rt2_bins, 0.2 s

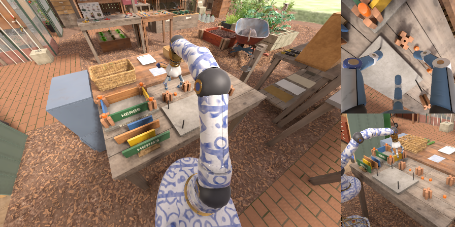R 635 96 195, 15 10 -98, 68 -73 3, 77, tips 0 -47 146, 40 23 147, -40 23 147. Base. Camera 17 146 643, 64 -4 -77, -7 -100 0

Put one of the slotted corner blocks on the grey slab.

0 137 134 112 143 126 103 117 128 128 128 128 128 128 128 128 128 128 128 128
